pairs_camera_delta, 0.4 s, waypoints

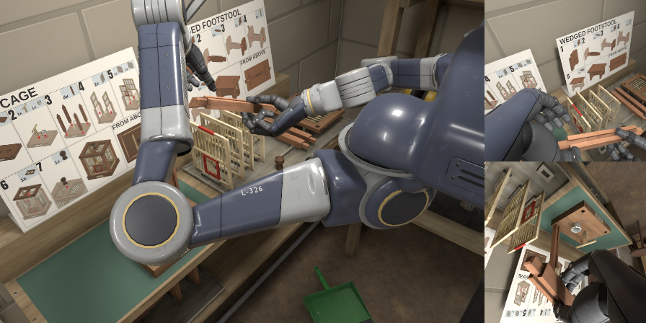R 17 -122 872, -87 -38 31, -27 91 32, 16, tips 14 31 124, 24 61 126, 7 62 125, -10 40 59, -21 38 54. L -76 -162 777, 46 53 71, 57 44 -70, 36, tips 15 -22 124, 21 -72 126, 4 -72 126, -13 -73 122, -27 -74 109. Base. Camera 751, -5 -79 -61

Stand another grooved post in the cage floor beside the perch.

R: position x=-4 y=+0 z=-5 rotation rx=+1.2 ry=-1.1 rz=-0.2 grip=-15 thumb thumb_x=+3 thumb_y=+23 thumb_z=-8 index index_x=-3 index_y=-12 index_z=-4 middle middle_x=-1 middle_y=-11 middle_z=-5 ring ring_x=+0 ring_y=+0 ring_z=+0 little little_x=+1 little_y=+0 little_z=+1 | L: position x=+1 y=+0 z=+0 grip=+1 thumb thumb_x=+0 thumb_y=+1 thumb_z=+0 index index_x=+0 index_y=+0 index_z=+0 middle middle_x=+0 middle_y=+0 middle_z=+0 ring ring_x=+0 ring_y=+0 ring_z=+0 little little_x=+0 little_y=+0 little_z=+0 | base forward=+0 left=+0 turn_left=+0.0
